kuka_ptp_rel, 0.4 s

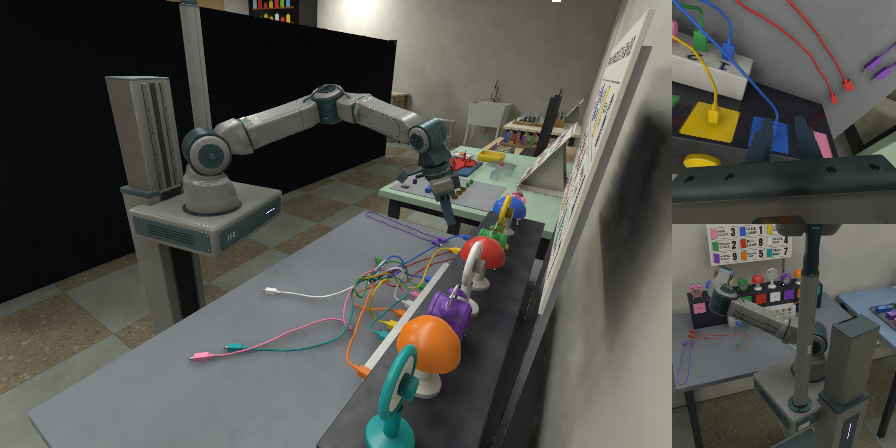R joints -51 70 -80 85 -94 -66 129, 715 131 175, 38 9 -92, -27 96 -2, 26. Torso joints 544. Camera 729 -752 526, -32 85 -42, 93 37 4

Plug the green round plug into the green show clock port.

PTP_REL {A1 1.30, A2 -4.07, A3 5.19, A4 8.21, A5 1.81, A6 -6.64, A7 -39.68}
SET_torso({t1 0.9})
